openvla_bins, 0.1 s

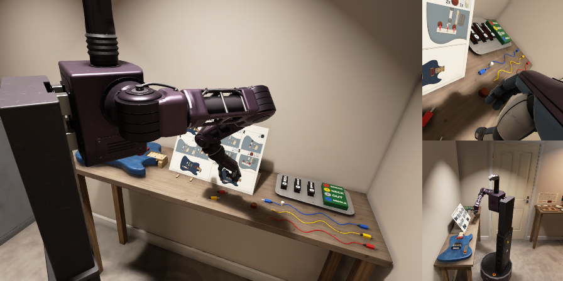R 65 150 930, -7 90 44, 100 9 -3, 33, tips 12 17 105, 20 62 105, 5 62 105, -8 34 56, -18 32 50. Base. Camera 657, 7 -90 -44

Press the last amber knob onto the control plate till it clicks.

128 128 128 128 128 128 104 128 128 128 128 128 128 128 128 128 128 128 128 128 128 128 129 126 123
